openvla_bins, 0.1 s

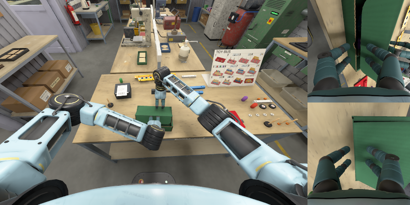R 39 11 672, 0 68 73, -3 73 -68, 36, tips 18 -27 131, 19 25 131, -19 25 131, -19 -28 131. L 3 131 577, 2 5 100, 3 -100 5, 36, tips 18 25 130, 19 -27 131, -19 -27 131, -19 24 130. Base. Head 0 52. Camera 1495, 0 -62 -79

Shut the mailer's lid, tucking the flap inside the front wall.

128 130 128 128 128 128 90 128 128 128 128 129 129 128 128 128 128 128 128 128 130 130 133 128 128 91 128 129 128 128 128 128 128 128 128 128 129 129 128 128 128 128 128
